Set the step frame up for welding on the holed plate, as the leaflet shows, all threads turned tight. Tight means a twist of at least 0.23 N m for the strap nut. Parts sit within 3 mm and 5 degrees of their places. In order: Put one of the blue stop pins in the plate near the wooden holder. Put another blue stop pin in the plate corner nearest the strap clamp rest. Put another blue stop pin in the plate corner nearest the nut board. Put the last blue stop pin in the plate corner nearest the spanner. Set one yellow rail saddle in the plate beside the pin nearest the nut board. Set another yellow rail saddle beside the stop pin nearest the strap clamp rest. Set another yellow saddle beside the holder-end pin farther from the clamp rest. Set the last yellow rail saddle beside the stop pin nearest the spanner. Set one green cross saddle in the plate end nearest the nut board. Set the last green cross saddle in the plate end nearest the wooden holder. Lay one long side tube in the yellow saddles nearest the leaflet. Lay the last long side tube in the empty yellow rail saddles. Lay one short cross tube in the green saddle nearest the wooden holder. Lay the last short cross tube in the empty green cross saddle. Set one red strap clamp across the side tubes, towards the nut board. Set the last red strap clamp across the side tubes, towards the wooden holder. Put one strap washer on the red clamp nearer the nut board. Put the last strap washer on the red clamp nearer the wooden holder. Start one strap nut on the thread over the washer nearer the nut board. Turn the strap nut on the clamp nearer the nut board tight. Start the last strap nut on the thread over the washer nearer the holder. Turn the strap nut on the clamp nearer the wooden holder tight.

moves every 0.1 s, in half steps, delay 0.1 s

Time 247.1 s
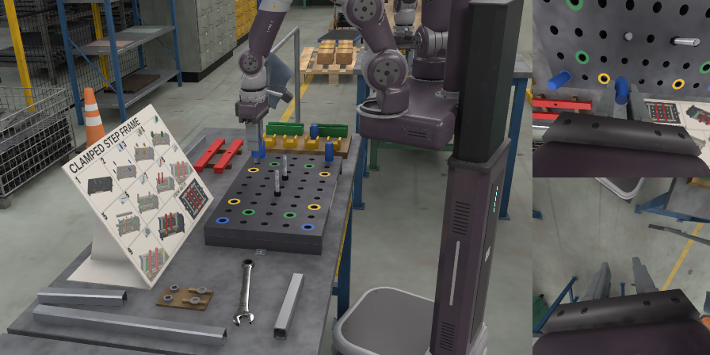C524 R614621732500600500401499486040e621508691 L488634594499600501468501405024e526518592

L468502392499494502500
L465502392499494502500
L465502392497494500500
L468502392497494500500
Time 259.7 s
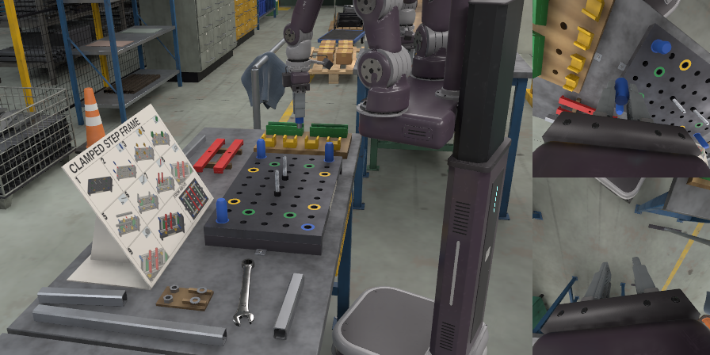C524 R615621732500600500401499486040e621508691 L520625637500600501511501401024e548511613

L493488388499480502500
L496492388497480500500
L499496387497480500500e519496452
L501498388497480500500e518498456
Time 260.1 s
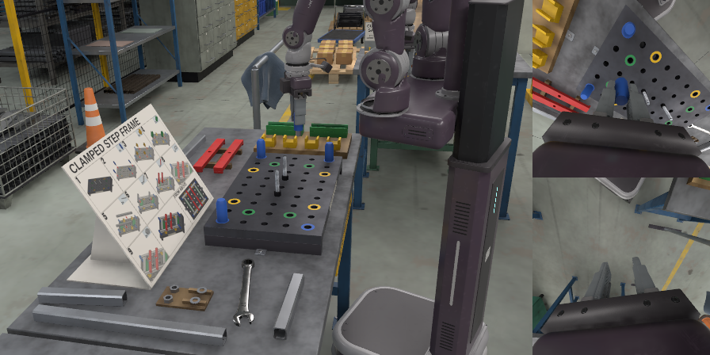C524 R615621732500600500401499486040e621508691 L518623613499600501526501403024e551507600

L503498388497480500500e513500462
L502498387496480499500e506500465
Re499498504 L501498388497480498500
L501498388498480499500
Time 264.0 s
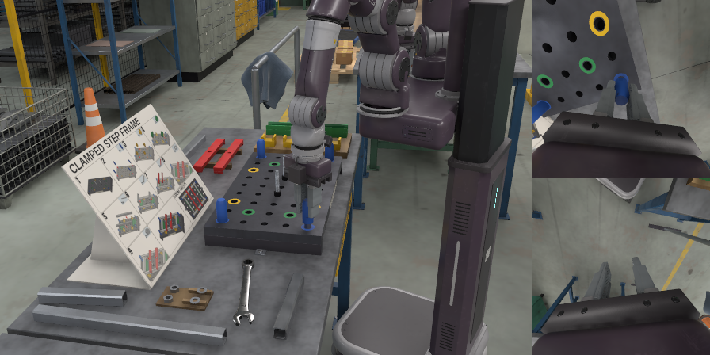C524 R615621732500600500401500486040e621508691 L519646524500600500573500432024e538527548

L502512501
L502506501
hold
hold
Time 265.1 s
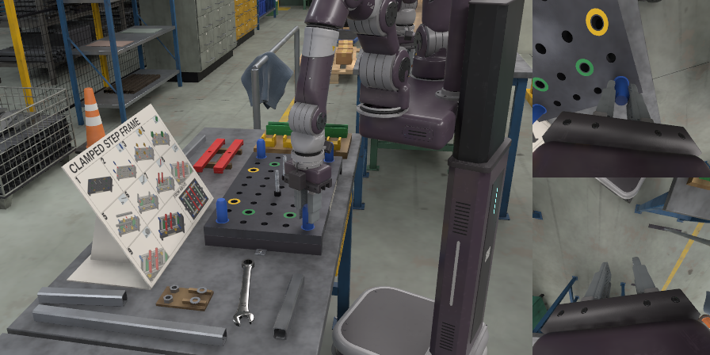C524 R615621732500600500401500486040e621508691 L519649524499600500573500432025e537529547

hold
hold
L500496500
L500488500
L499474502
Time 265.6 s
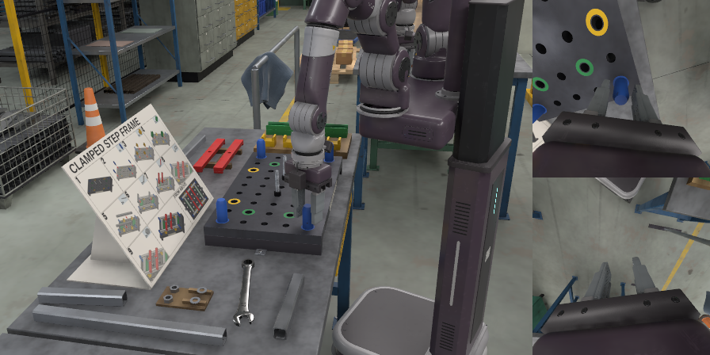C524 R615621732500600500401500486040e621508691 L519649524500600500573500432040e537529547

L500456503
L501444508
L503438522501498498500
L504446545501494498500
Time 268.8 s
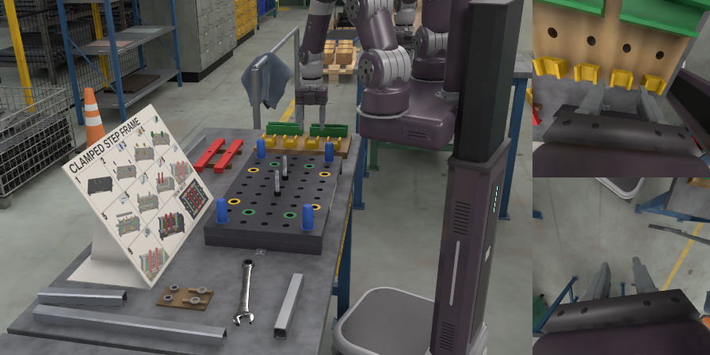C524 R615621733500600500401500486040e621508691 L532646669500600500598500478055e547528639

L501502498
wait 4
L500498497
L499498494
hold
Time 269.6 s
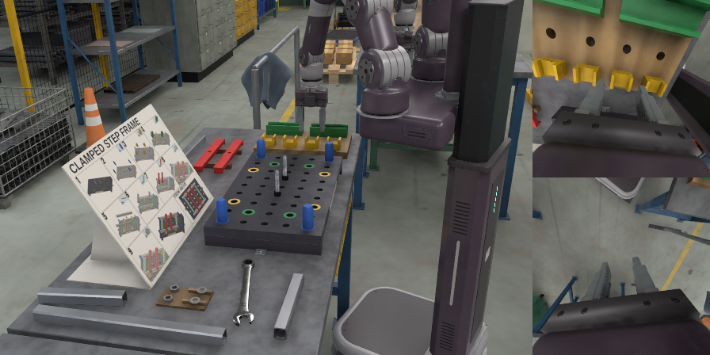C524 R615621732500600500401500486040e621508691 L532647669500600500598500478055e546529639

hold
hold
L501506496
L501514496
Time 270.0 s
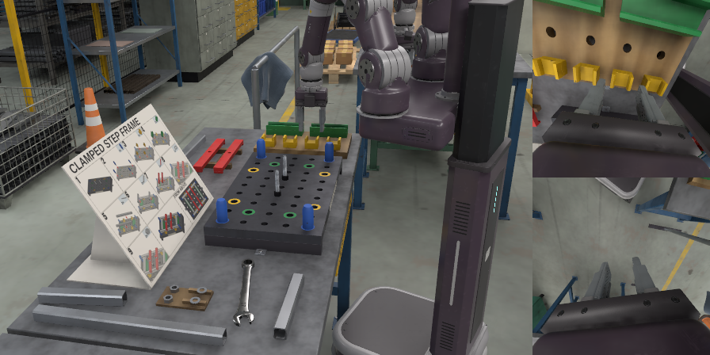C524 R615621732500600500401500486040e621508691 L531647668500600500598500478055e546529639

L501524496
L501532496
L501536496
L501536496
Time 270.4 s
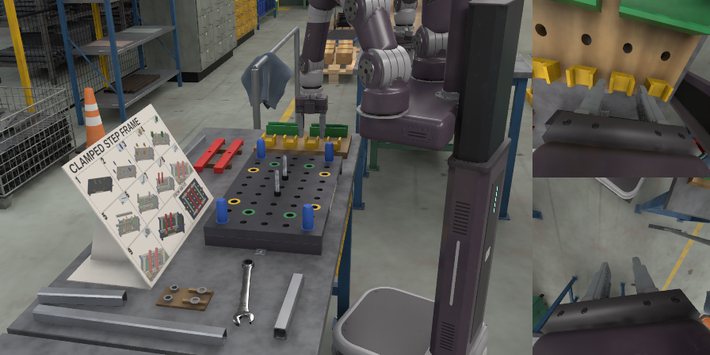C524 R615621732500600500401500486040e621508691 L532653668500600500598500478055e545533642

L500526497
L500516497
L501506498
hold
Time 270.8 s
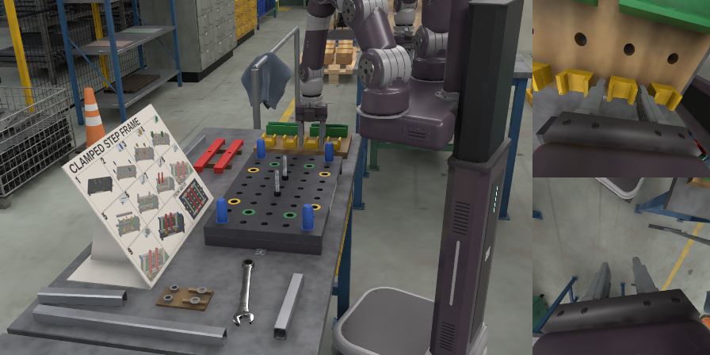C524 R615621732500600500401500486040e621508691 L531659668500600500598500478055e543537645

hold
L500498497500500500483
hold
hold
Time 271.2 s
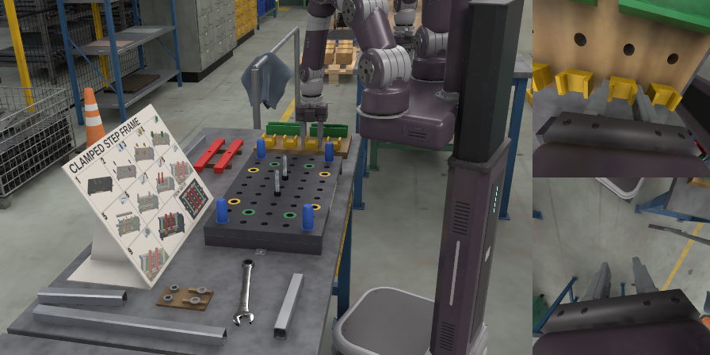C524 R615621732500600500401500486040e621508691 L531659668500600500598500478041e543537645

hold
L501498498500500500490
L501494498500500500490
L500486497500500500490
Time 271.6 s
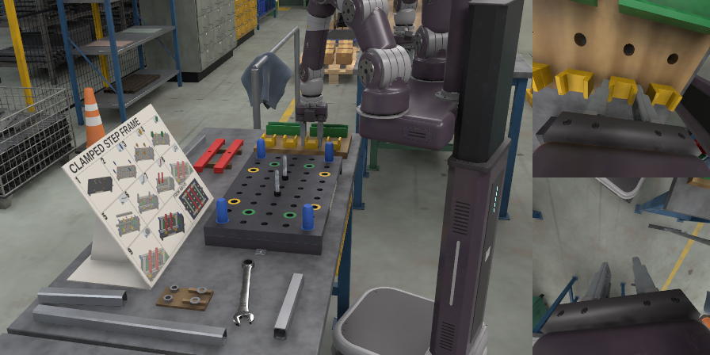C524 R615621732500600500401500486040e621508691 L532659668500600500598500478041e543537645

L500472497
L501460498
L501454498
L501456498
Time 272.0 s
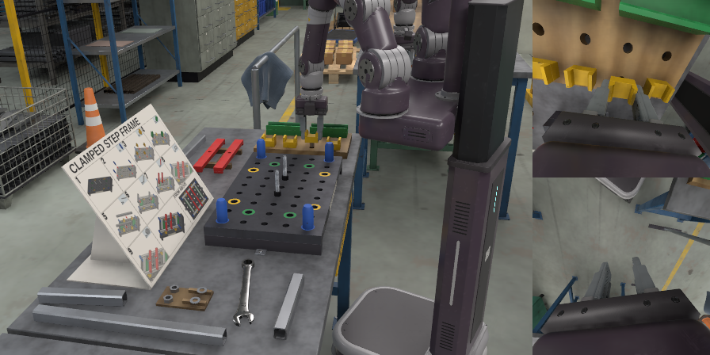C524 R615621732500600500401500486040e621508691 L532652668500600500598500478041e545533642

L500468497
L500480497
hold
hold
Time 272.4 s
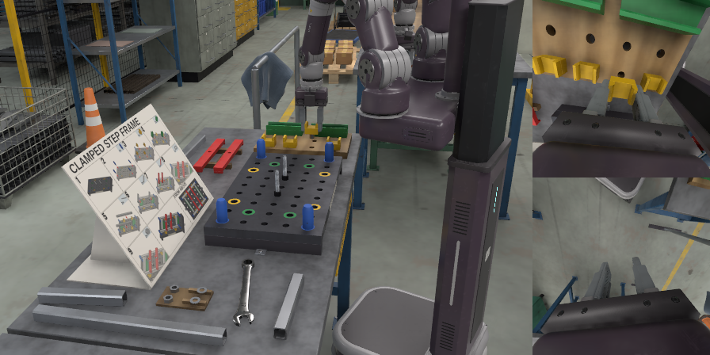C524 R615621732500600500401500486040e621508691 L531646668500600500598500478041e546528639

L501498498
hold
L501496498
L500488497
L498480493
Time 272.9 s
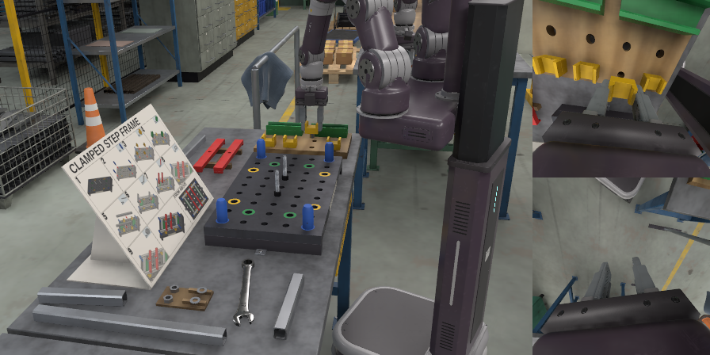C524 R615621732500600500401500486040e621508691 L532646668500600500598500478041e547528639

L489476474
L477476453499500502500
L465482429
L456492412
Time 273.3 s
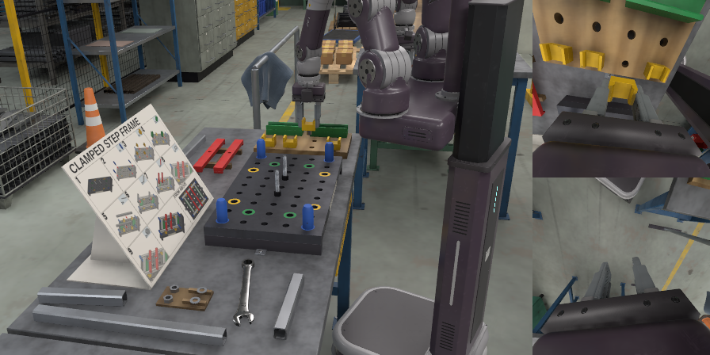C524 R615621732500600500401499486040e621508691 L528641661500600500598500478041e546524634

L452496404
L451496401
L453496403
L451496401
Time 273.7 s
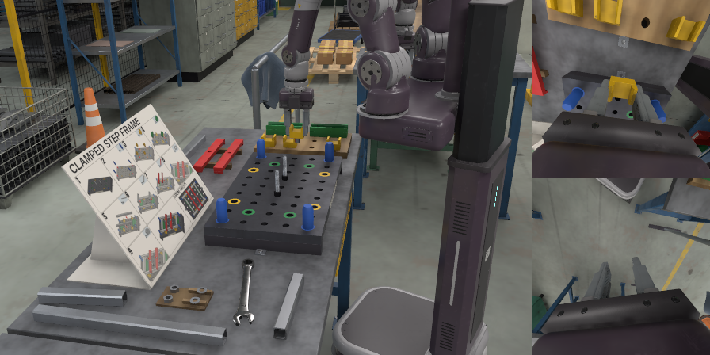C524 R615621732500600500401499486040e621508691 L519641643500600500598500478041e540521622

L451496401
L453496403
L453496403500500500500
L451496401
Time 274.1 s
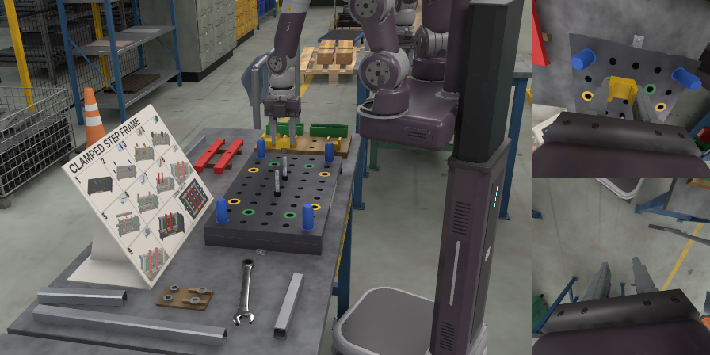C524 R615621732499600500401499486040e621508691 L507640620500600500598500478041e533520610

L450498403
L451498401
L450496403
L450496403
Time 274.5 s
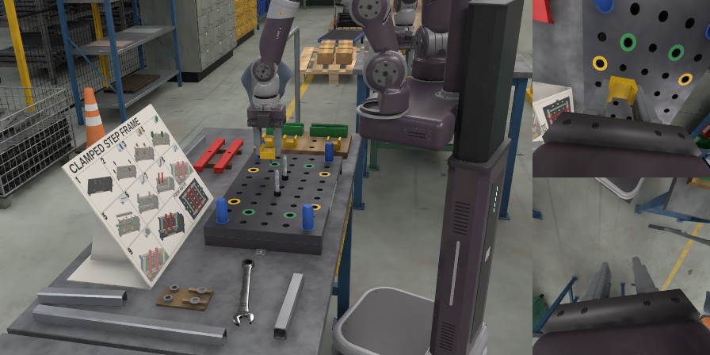C524 R615621732500600500401499486040e621508691 L496640598500600501598500478041e528521597

L450498403
L449498400
L451496401
L452496404
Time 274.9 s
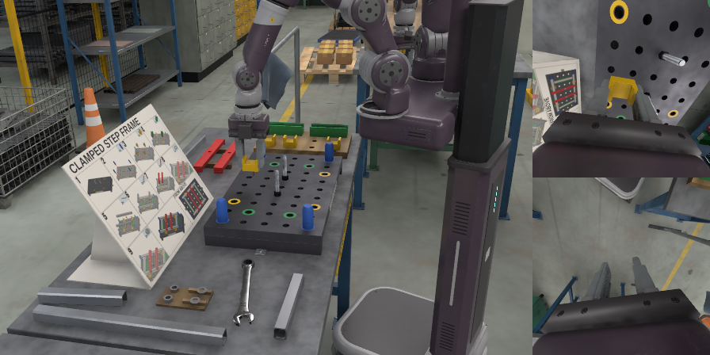C524 R614621732500600500401499486040e621508691 L485639577500600500598500478041e523524584

L456500415
L467508431
L479516457
L490522480
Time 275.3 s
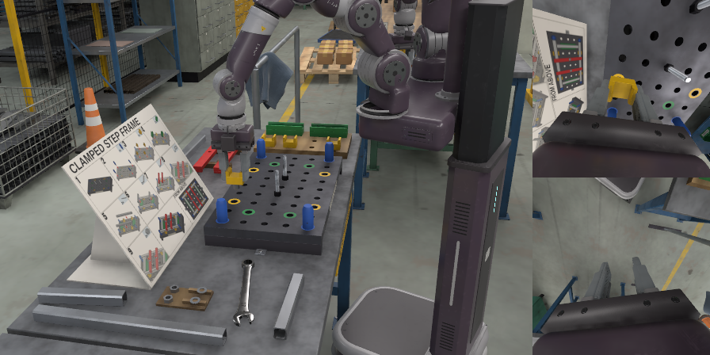C524 R614621732500600500401500486040e621508691 L476640561500600500598500478041e518529575

L498516493
L500508500
hold
hold
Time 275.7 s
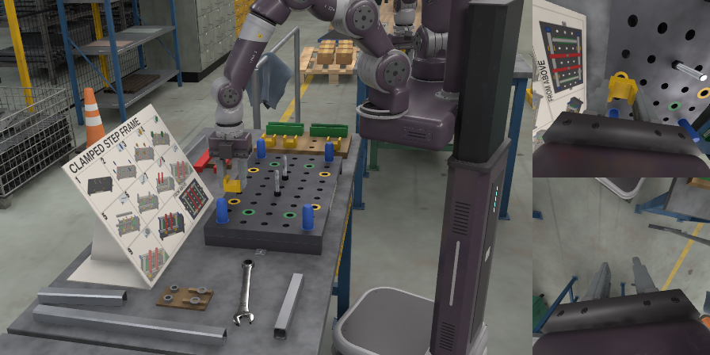C524 R614621732500600500401500486040e621508691 L475644559500600499598500478041e516532573

hold
L501498498
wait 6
L503496502
hold
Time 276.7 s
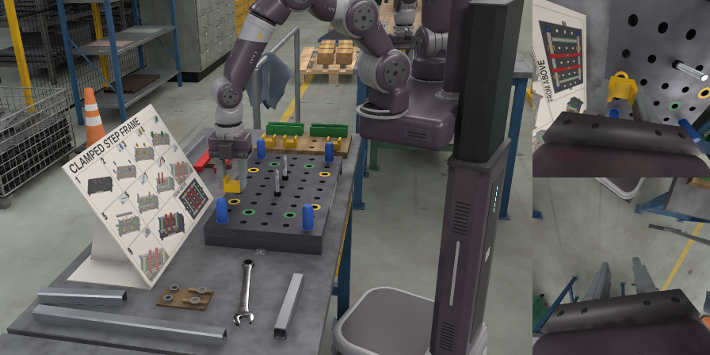C524 R614621732500600500401500486040e621508691 L475644559500600499598500478041e516532573

L503498502
hold
hold
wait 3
L501504498
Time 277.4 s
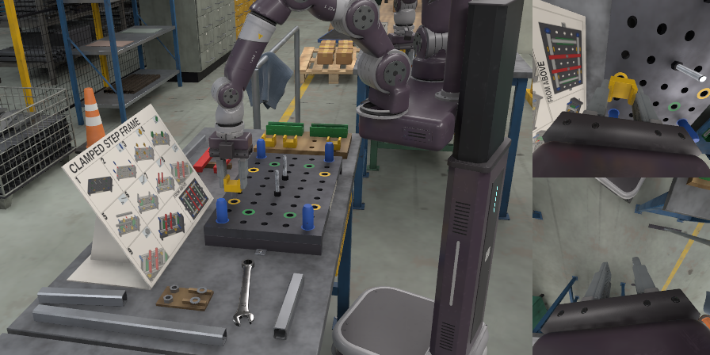C524 R614621732500600500401500486040e621508691 L476644560500600499598500478041e516532573

L500512497
L500516500502502501500
L500518500
L500518500
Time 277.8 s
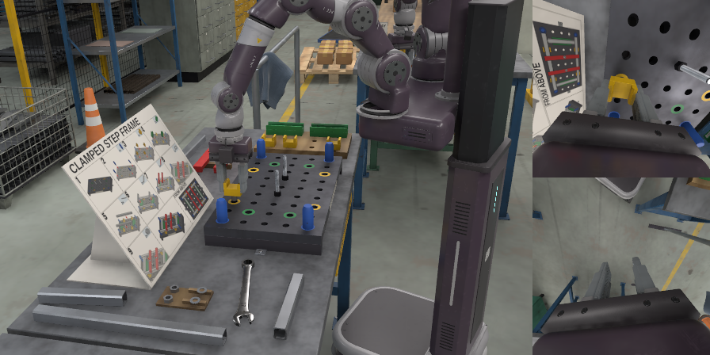C524 R614621732500600500401500486040e621508691 L475647559500600500597500477041e514534572

L503518502
L503516502
L503512502
L502506501
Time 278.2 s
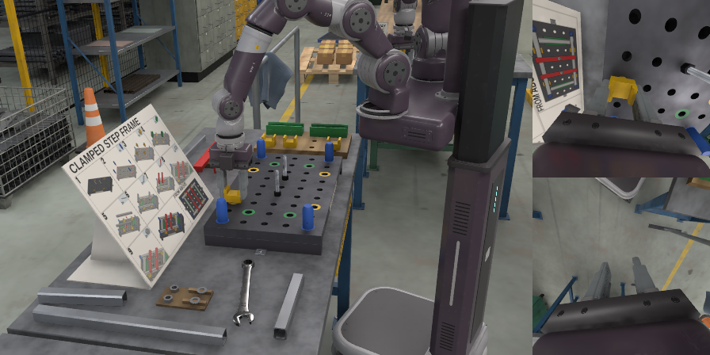C524 R614621732500600500401500486040e621508691 L475651559499600500597501477041e513536572

hold
hold
L503500502500500500514
hold
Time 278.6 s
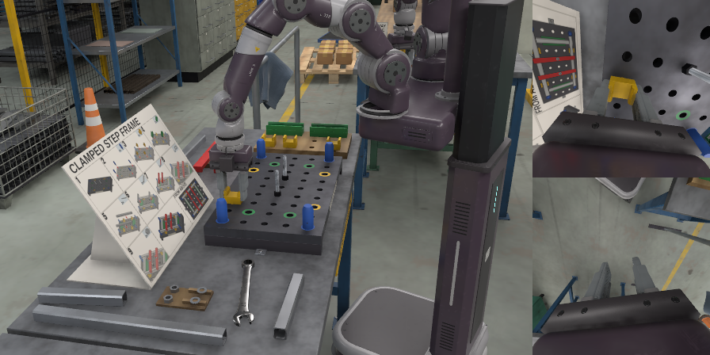C524 R614621732500600500401500486040e621508691 L475652559500600500597500477044e512537571

hold
hold
L500492500
L500482500
L503466500
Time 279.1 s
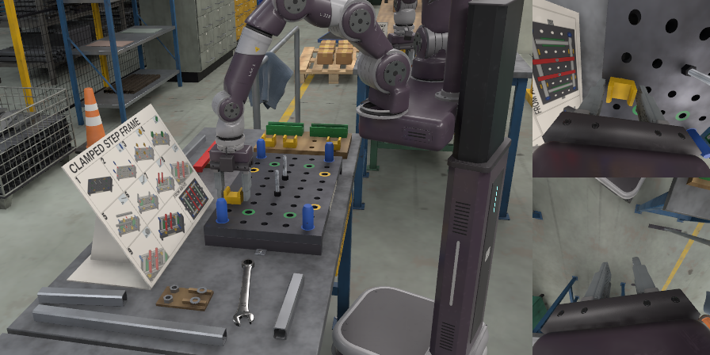C524 R614621732500600500401500486040e621508691 L475652559500600500597500477055e512537572

L503448500
L504442515
L508446546
L516460576
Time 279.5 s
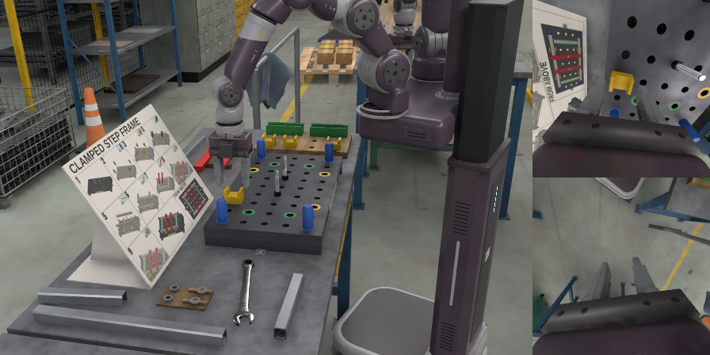C524 R614621732500600500401500486040e621508691 L475642561499600500597501477055e517530574

L520478597
L521490605
L522492608
L522492611
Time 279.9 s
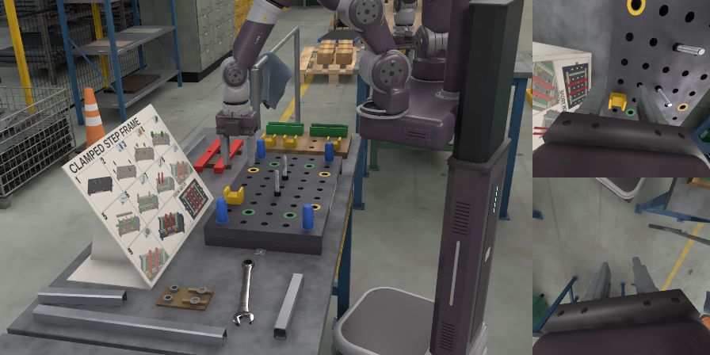C524 R615621732500600500401500486040e621508691 L479636577499600499597501478055e521524585

L522492611
L523492609
L522492608
L522492608
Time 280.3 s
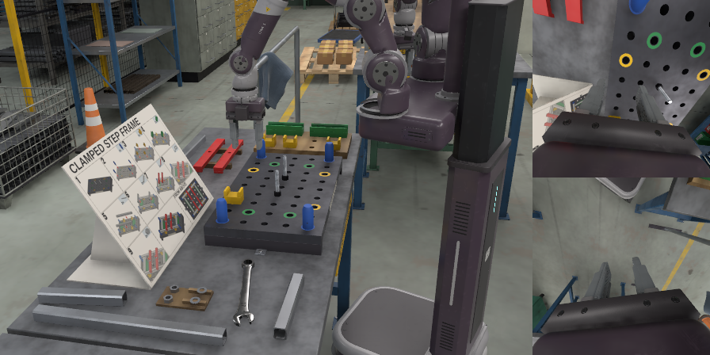C524 R615621732500600500401500486040e621508691 L484635604499600499597501478055e525522598

L522492608
L521492610
L521492610
L522492611
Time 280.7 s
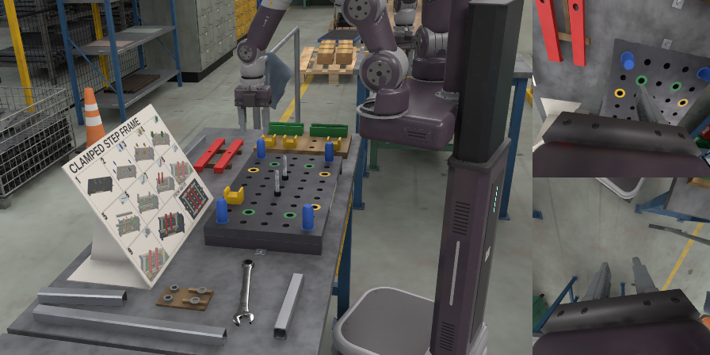C524 R615621732500600500401500486040e621508691 L488633625499600499597501478055e528522610

L522492608
L521494610
L521494610
L521504605
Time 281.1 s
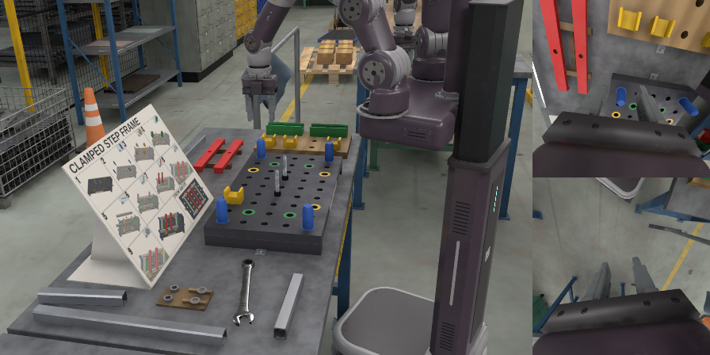C524 R615621732500600500401500486040e621508691 L493631652499600499597501478055e531524623

L520522594
L514542575
L510560547
L505560524
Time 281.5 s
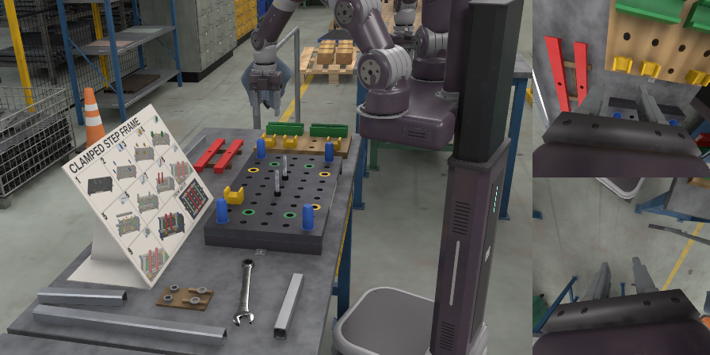C524 R615621732500600500401500486040e621508691 L497635673499600499597500478055e531532635

L503548510
L502532501
L501516498
L500508497500498500500
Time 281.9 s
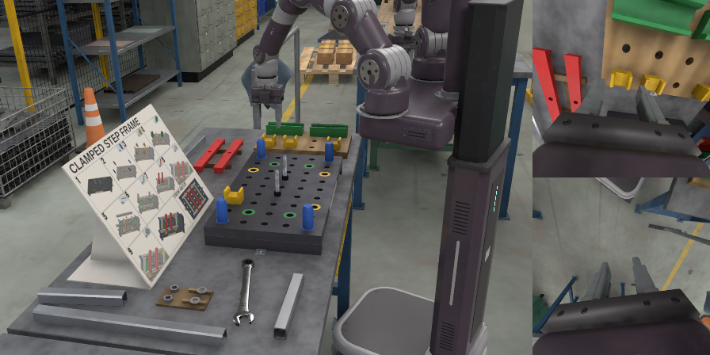C524 R615621732500600500401500486040e621508691 L497646676500600500597500478055e529539640

hold
hold
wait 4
L501498496
hold
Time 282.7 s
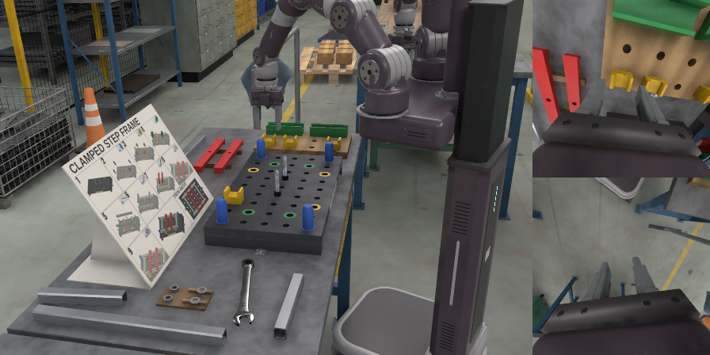C524 R615621732500600500401500486040e621508691 L497647676500600500598500478055e529540640

hold
hold
L500504497
L501512496
L501524496
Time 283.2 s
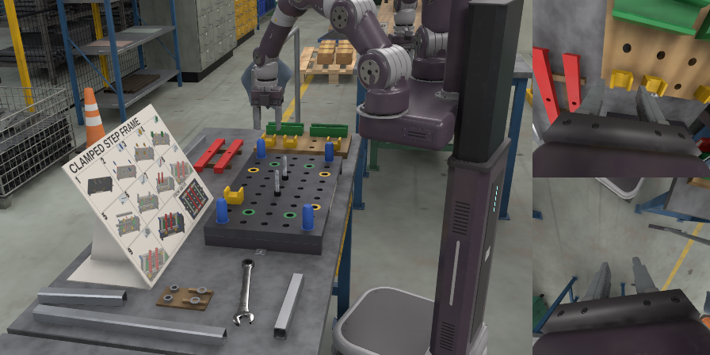C524 R615621732500600500401500486040e621508691 L497648676500600500598500478055e528540640

L501532496
L501536496
L500534497
L501526498
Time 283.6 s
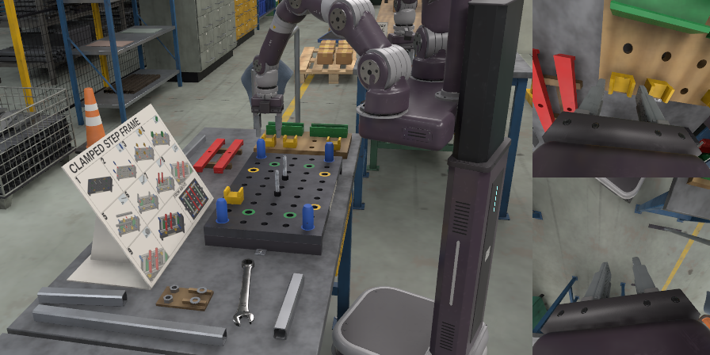C524 R615621732500600500401500486040e621508691 L497654675500600500598500478055e527544642

L501516498
hold
hold
hold
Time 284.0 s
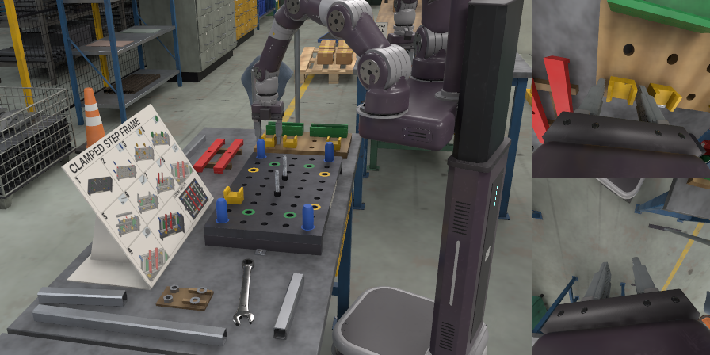C524 R615621732500600500401500486040e621508691 L497659675500600500598500478055e526548643

L500498497500500500483
hold
hold
hold
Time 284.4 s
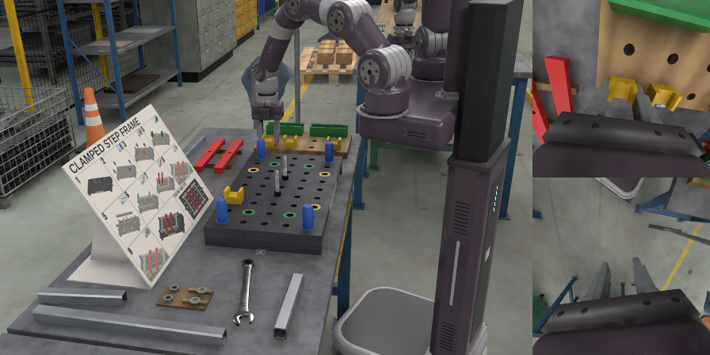C524 R615621732500600500401500486040e621508691 L497659675500600500598500478041e526548643

L501496498499500502490
L501490498499500502490
L501478498502500501490
L501464498
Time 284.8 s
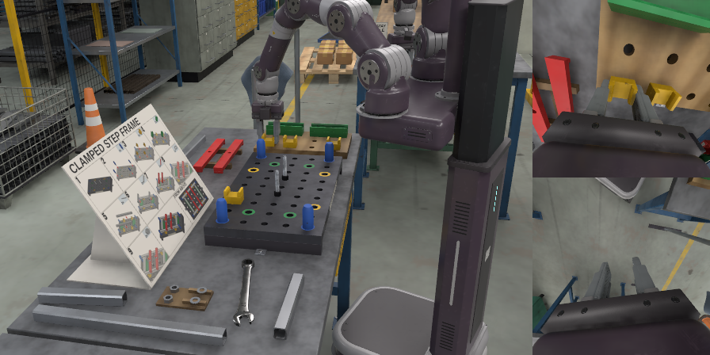C524 R615621732500600500401500486040e621508691 L497658675499600499598501478041e526547643

L501456498
L501456498
L498462499
L500474497
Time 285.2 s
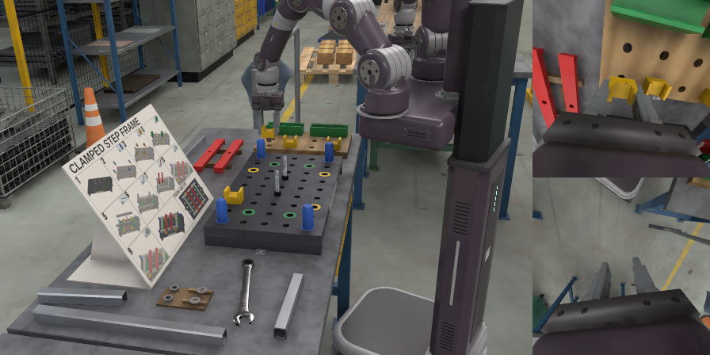C524 R615621732500600500401500486040e621508691 L497650675499600500598501478041e528541640

L501486498
L501494498
hold
hold
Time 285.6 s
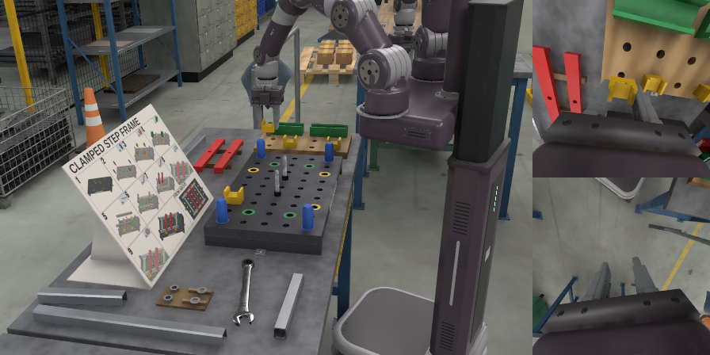C524 R615621732500600500401500486040e621508691 L497646676499600500598501478041e529539639

L497494490
L490490480
L482484464
L474478448
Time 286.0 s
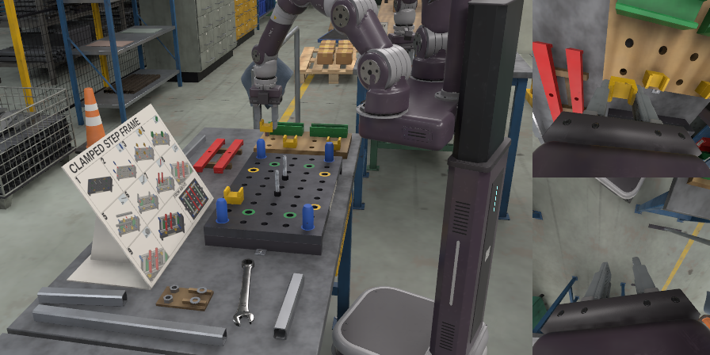C524 R615621732500600500401500486040e621508691 L496645674499600500598501478041e528538638

L463472433
L456468418
L457466411
L462468407
